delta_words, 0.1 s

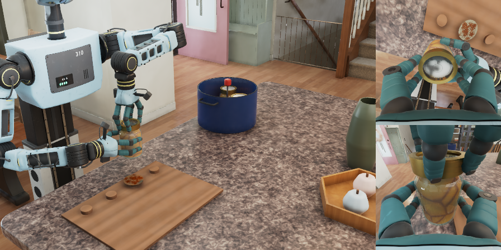R -222 694 1361, 66 16 73, 74 0 -67, 71, tips 18 -43 131, 19 45 131, -19 45 131, -19 -43 131. L -218 628 1364, 0 100 0, -38 -1 -93, 57, tips 19 36 130, 19 -38 131, -19 -38 131, -19 37 131. Base. Camera 808, -1 42 91, 100 2 0

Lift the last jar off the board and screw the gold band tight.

R up 1 near 1 tipaway 0 close 15t500525496i500460492m500461492r500538492 L away 2 cw 35 close 15t499476494i500537489m500538489r500464489 B500500500
